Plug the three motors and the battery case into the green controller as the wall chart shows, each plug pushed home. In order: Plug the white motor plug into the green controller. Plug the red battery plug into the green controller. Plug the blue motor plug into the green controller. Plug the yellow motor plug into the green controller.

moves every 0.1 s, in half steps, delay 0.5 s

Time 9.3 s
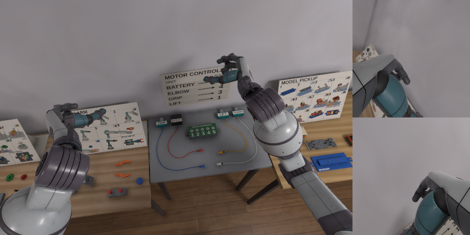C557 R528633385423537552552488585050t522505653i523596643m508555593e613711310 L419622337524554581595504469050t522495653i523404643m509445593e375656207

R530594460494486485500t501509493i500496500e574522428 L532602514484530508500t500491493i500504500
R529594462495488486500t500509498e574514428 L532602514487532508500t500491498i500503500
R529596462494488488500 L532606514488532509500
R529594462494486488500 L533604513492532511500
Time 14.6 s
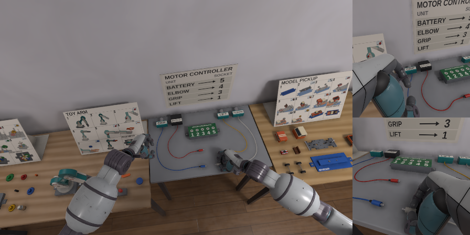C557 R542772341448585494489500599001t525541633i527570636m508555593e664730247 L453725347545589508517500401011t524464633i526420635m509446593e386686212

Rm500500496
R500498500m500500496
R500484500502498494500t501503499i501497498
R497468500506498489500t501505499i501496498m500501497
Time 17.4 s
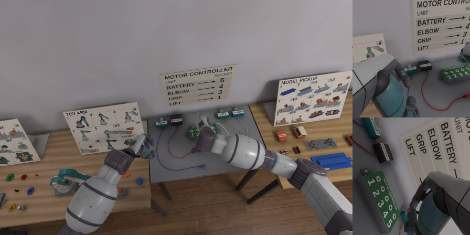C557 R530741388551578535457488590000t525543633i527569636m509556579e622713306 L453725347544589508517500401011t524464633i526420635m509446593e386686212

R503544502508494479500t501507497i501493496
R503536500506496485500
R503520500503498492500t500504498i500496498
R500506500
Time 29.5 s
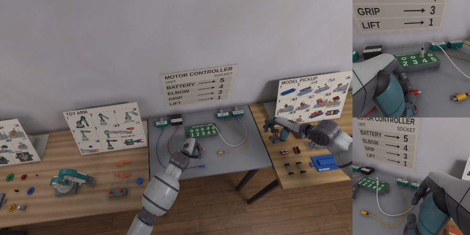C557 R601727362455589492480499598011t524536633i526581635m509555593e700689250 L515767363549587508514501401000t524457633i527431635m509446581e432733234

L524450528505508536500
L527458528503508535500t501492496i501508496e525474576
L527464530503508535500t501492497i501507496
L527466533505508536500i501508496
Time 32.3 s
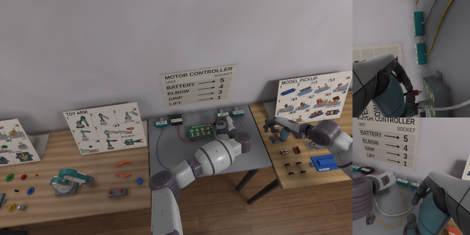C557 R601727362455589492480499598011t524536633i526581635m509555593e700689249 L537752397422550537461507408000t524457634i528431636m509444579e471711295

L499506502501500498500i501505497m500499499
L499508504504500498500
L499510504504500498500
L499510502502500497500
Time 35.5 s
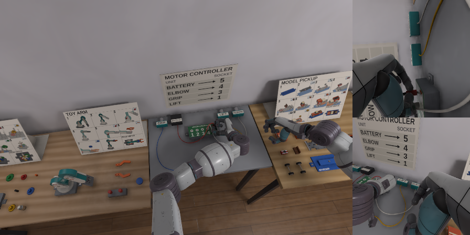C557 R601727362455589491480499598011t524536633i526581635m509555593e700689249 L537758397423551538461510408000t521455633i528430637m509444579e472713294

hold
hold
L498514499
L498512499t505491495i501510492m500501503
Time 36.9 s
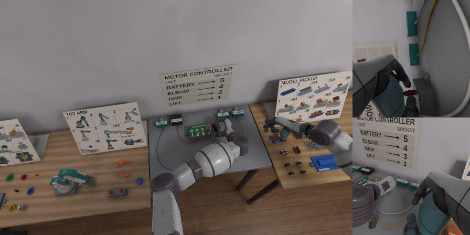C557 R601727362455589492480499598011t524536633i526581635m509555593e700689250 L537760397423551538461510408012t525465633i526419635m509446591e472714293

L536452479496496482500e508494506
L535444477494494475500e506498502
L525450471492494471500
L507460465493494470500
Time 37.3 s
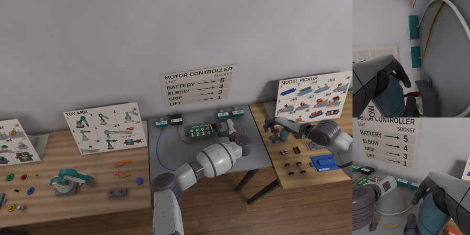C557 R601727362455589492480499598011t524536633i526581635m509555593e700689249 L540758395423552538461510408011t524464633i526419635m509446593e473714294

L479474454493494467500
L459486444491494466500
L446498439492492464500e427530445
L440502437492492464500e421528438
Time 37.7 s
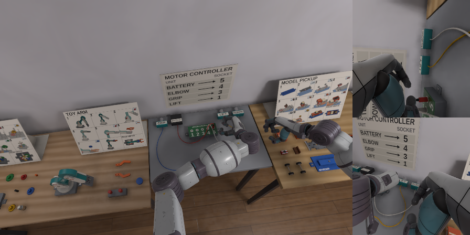C557 R601727362455589492480499598011t524536633i526581635m509555593e700689249 L548748390432564534465513407011t524464633i526420635m509446593e475713294

L435504436489492464500e419526429
L435504436489492464500e421524423
L435506436492492464500e420520417
L437508435492492464500e419514411
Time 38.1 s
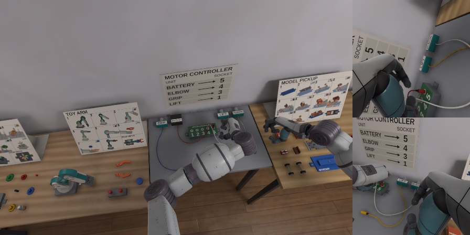C557 R601727362455589492480499598011t524536633i526581635m509555593e700689249 L544743379449582528472515405011t524464633i526420635m509446593e466718287

L435506436491494463500
L435506436491494463500
L435510433489494464500
L435508436489492464500
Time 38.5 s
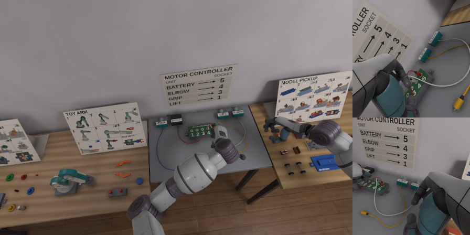C557 R601727362455589492480499598011t524536633i526581635m509555593e700689249 L532744365472594520482515403011t524464633i526420635m509446593e449723272

L435506436491492463500
L438510436491494463500e416464392
L443514439492494464500e423456397
L451522448492494464500
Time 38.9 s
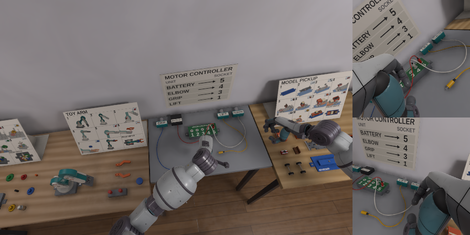C557 R601727362455589492480499598011t524536633i526581635m509555593e700689249 L519745351499599513491513401011t524464633i526420635m509446593e431725252

L474538465493494467500
L496554482493494470500
L509556494494496475500
L513548500495496484500
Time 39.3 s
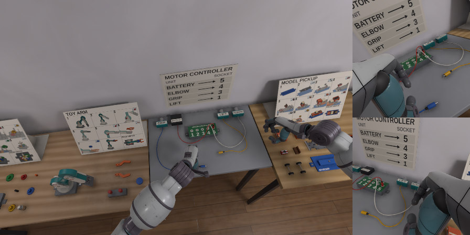C557 R601727362455589492480499598011t524536633i526581635m509555593e700689249 L507747336525597507499508400011t524464633i526420635m509446593e414720229

L509528502499498492500
hold
L500500500500500500500
hold
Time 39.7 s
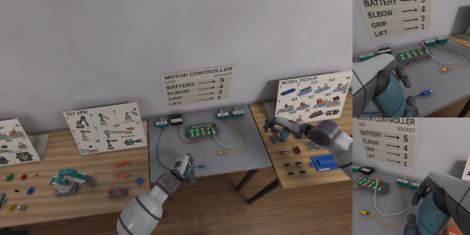C557 R601727362455589492480499598011t524536633i526581635m509555593e700689249 L504755329547588504504502400011t524464633i526420635m509446593e406715212

L502502501
L511508508
L522516517
L536522525
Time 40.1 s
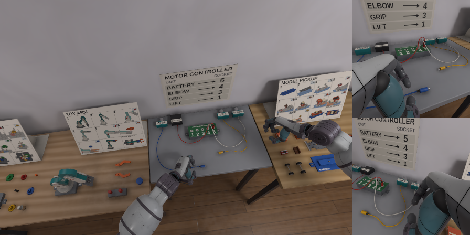C557 R601727362455589492480499598011t524536633i526581635m509555593e700689249 L506760330552585503505501400011t524464633i526420635m509446593e408717210

L540526530
L535528527498500499500
L527530518
L517528508
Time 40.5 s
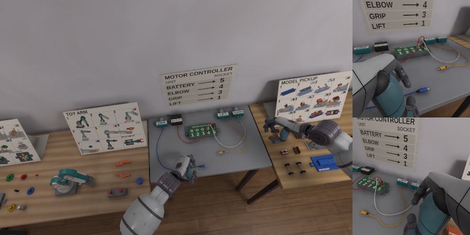C557 R601727362456589491480499598011t524536633i526581635m509555593e700689249 L507761331552586503505500400011t524464633i526420635m509446593e409718211

L509526502
L503518500
L500514500
hold
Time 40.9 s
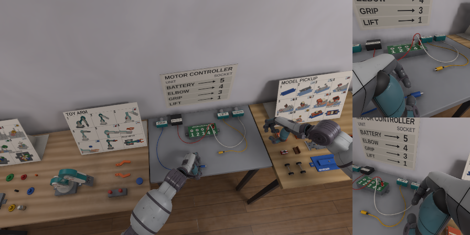C557 R601727362456589491480499598011t524536633i526581635m509555593e700689249 L515767337552585502505499400011t524464633i526420635m509446593e417725216

hold
Li500501500
Lt500497500i501504500
hold
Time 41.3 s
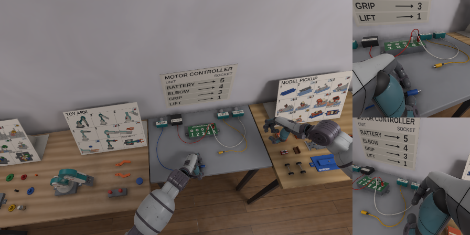C557 R601727362455589492480499598011t524536633i526581635m509555593e700689249 L517771337552585502505500400011t524464633i526420635m509446593e420728217

Lt500497500i501504500
Lt499497500i500504500
Li500504500
Lt499497500i500504500
Lt499497500i500504500
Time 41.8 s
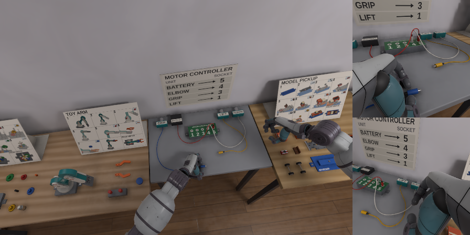C557 R601727362455589491480499598011t524536633i526581635m509555593e700689249 L517772337552585502505499400009t525463633i527422635m509446593e420728217

Lt499496500i500504500
Li501504500
Lt499500500i500501500
Lt500498499i500502499m500500498
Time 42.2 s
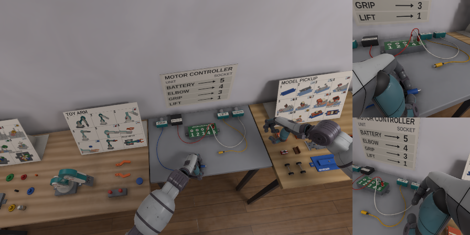C557 R601727362455589491480499598011t524536633i526581635m509555593e700689249 L517772337552585502505500400004t525460633i527426635m509446593e420728217

Lt500496498i500504497m500501496
Li501504497
Lt500494498i501505498m500500496
Lm500500496
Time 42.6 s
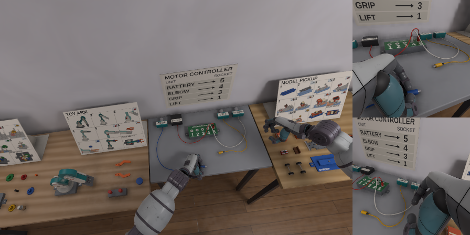C557 R601727362455589492480499598011t524536633i526581635m509555593e700689249 L517772337552585502505500400000t524458633i527430636m509446593e420728217

Lm500500496
Lm500500496
Lm500500496
L500498500t501494498i501506498m500500496
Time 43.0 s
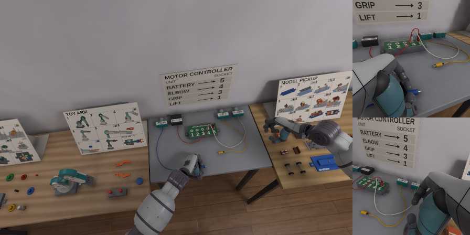C557 R601727362455589491480499598011t524536633i526581635m509555593e700689249 L517772337552585502505500400000t525458632i527430634m509446589e421728217

L500484500505506504500t501492497i501507497m500500496
L502468501511512508500t501493497i501506497m500499497
L501460506516514509500t501496498i501503498
L504462511517516510500t501497499m500499499
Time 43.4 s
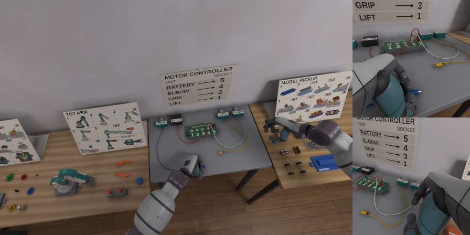C557 R601727362455589491480499598011t524536633i526581635m509555593e700689249 L517772337552585502505500400000t524457633i527431635m509446584e421728217

L504462521520520513500
L504462528522522514500
L505464529524524515500
L506462532525524514500
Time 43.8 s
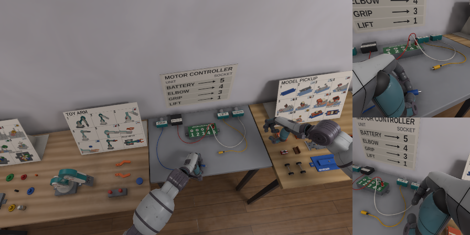C557 R601727362455589492480499598011t524536633i526581635m509555593e700689249 L517767338549587504500505400000t524457633i527431635m509445580e419727218

L504462531525524514500
L504462531524524515500t501496498
L504464531524524515500t501495498i500504498
L504466531525522514500t501496498i500503498
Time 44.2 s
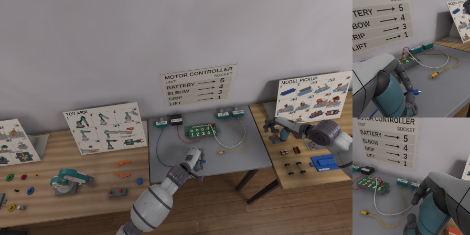C557 R601727362455589491480499598011t524536633i526581635m509555593e700689249 L517759342541590512483520403000t524457633i528431635m509445579e415723223

L503470532525522514500i500504498
L505472534525524516500t501494498i501505498
L502476537525524516500t501494497i501506497
L502480537525524514500t501493497
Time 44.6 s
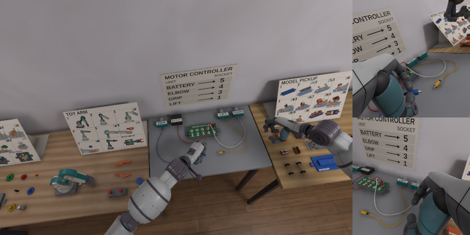C557 R601727362456589491480499598011t524536633i526581635m509555593e700689249 L518751350533592522463534413000t525457633i528431635m509445579e411717232

L501482538525524514500t501492496i501507496
L500484540524524515500
L501490541524524515500i502508496
L500492543524524515500
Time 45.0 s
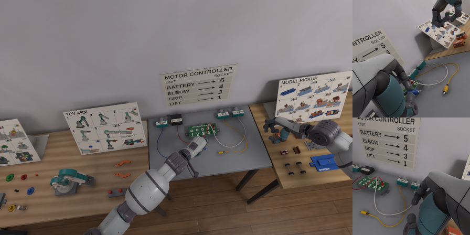C557 R601727362456589491480499598011t524536633i526581635m509555593e700689249 L519745357527590534445543429000t525457633i527431635m509445579e407710240

L500496543524524515500
L499496544524524515500
L500498540520522513500
L499496537519518512500
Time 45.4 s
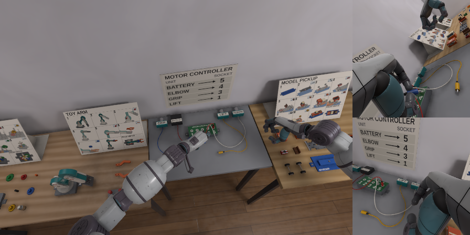C557 R601727362456589491480499598011t524536633i526581635m509555593e700689249 L519741367524585546428547449000t525457633i527431635m509445579e404700250

L501498536519518512500
L499500534519518512500t501493498i500507497m500499499
L498498536519518512500i500506497
L499502537519520514500t501494498
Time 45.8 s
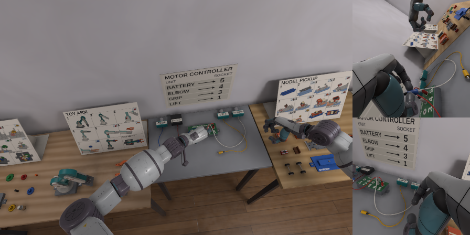C557 R601727362456589491480499598011t524536633i526581635m509555593e700689250 L519740377523578558416546471000t525457633i528431635m509445579e402687263

L499498542521522516500t501493497
L498506539522524517500i501507496
L500518533522524517500t501492496i501508496
L503530522522524517500t501494497i501506497
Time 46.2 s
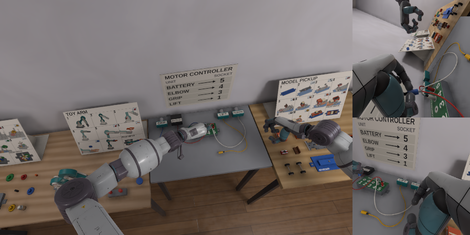C557 R601727362456589491480499598011t524536633i526581635m509555593e700689249 L518739385525571566409541489000t525457633i527431635m509444579e402669277

L505538514524522515500t501496498i501503498
L508544506524522515500m500500501
L510546500521520516500i501504498
L514534498518516513500m500501501
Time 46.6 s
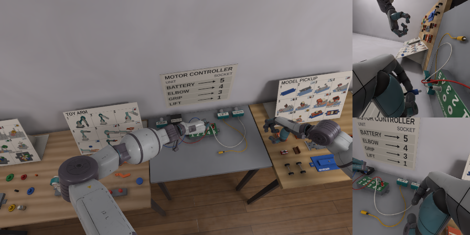C557 R601727362456589491480499598011t524536633i526581635m509555593e700689250 L518740393529562573405530512000t525457633i527431635m509444578e409652290

L515526494511510508500
L511514496506506505500t499496498
L504504498
hold
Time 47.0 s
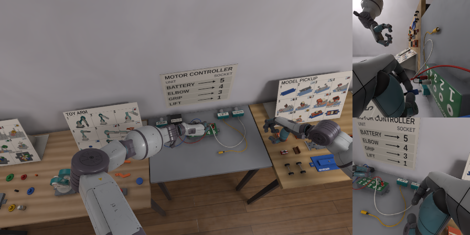C557 R601727362456589491480500598011t524536633i526581635m509555593e700689250 L520748396535552578407516532000t525457633i528430635m509444578e416652297

hold
hold
L500504500
L499508502497500500500
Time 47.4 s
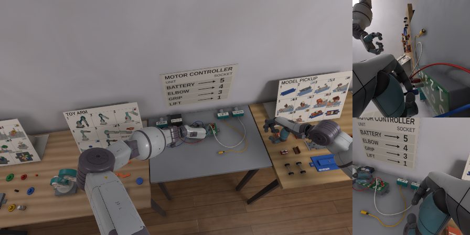C557 R601727362455589491480499598011t524536633i526581635m509555593e700689249 L522752396538548579409508540000t524457633i528430635m509445579e419655299

L499510502494500501500
L500510503
L502512501
L501512498
L500508500
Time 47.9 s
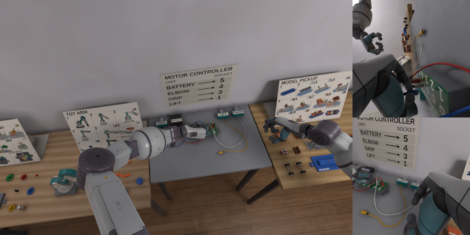C557 R601727362455589491480499598011t524536633i526581635m509555593e700689249 L522753395538548579409508540000t524457633i528430635m509445579e419655299

L498508499
L500508500
L500506500
L500506500t501495498i501506497
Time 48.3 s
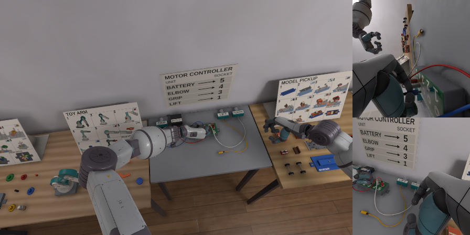C557 R601727362455589491480499598011t524536633i526581635m509555593e700689249 L522755396538550578409508540000t524457633i528430635m509445579e421655300

Lt502494498
Lt502493497i501507496
Lt502492497i501508496
Lt502491496i502509495
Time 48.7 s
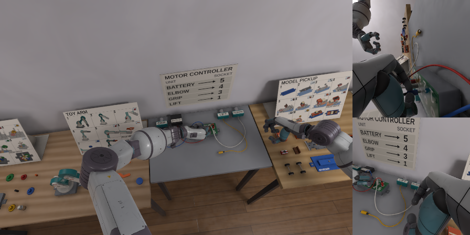C557 R601727362455589492480499598011t524536633i526581635m509555593e700689249 L522757396538550578409508540000t524457633i527430635m509445579e421657300

Lt502490496i502510495
Lt503484493i503515492
L498506499t503483492i503516491
L497506500i503517490
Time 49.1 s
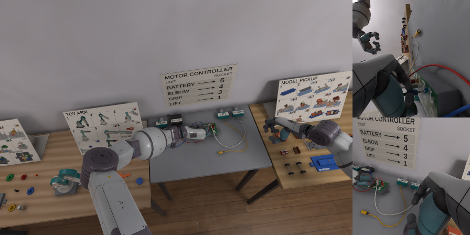C557 R601727362455589491480499598011t524536633i526581635m509555593e700689249 L522757396538550578409508540000t523457633i527430635m509445579e421657300

L497508500t503482491
L497512500
L496514499
L496516499
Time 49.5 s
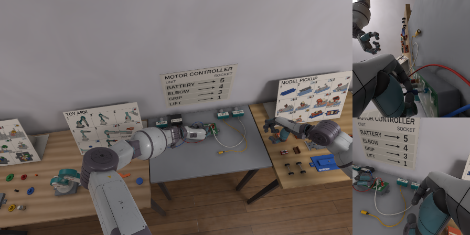C557 R601727362455589491480499598011t524536633i526581635m509555593e700689249 L522757396538550578409508540000t523456633i527430636m509445579e421657300

L496518499
L497518500
L496520502i502519488m500499499
L496520502
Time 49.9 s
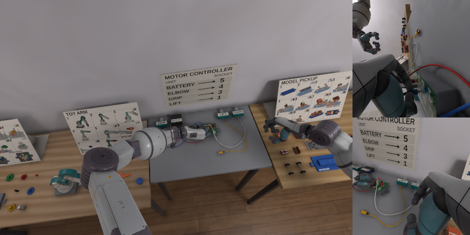C557 R601727362455589492480499598011t524536633i526581635m509555593e700689249 L522757396538550578409508540000t523455633i528430636m509445579e421657300

L496516502
L497516500
hold
hold
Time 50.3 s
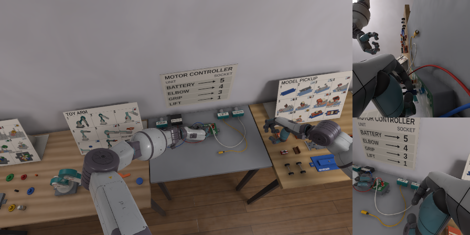C557 R601727362455589492480499598011t524536633i526581635m509555593e700689249 L522759395538550578409508540000t521455633i529430637m509445579e422658300

hold
L497512500t505487493i501515490m500501502
L497510500t504497498i500504495m500502508
L499508502t503507501i499493498m500500509
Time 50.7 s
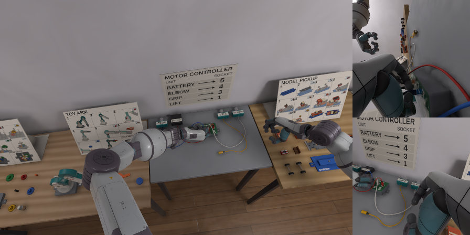C557 R601727362455589492480499598011t524536633i526581635m509555593e700689249 L522760395538550578409509540000t521455633i529430637m509444578e422659300

Lt503509502i498490499m500501512
L499502502t503510502i498489500m500500507
Lt501505500i498494500m500501505
L498496496i499499500
L492494487498500499500t500499499
